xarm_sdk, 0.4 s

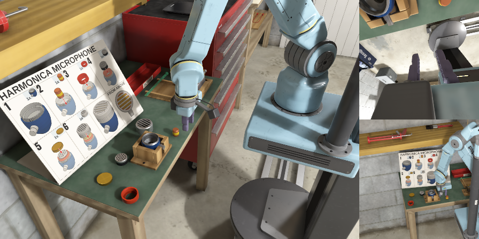R 350 267 113, 0 0 -100, 0 -100 0, 32. Base. Camera 90 904 667, 32 -72 -61, -92 -40 -1
arm.set_servo_cartesian([350.2, 266.6, 113.1, -179.9, 0.1, 0.1])
arm.set_gripper_position(378)
base.move(0.0, 0.0, 0.0)

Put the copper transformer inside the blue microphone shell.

arm.set_servo_cartesian([405.6, 218.5, 70.9, -180.0, 0.1, -0.4])
base.move(0.0, -0.2, 0.0)
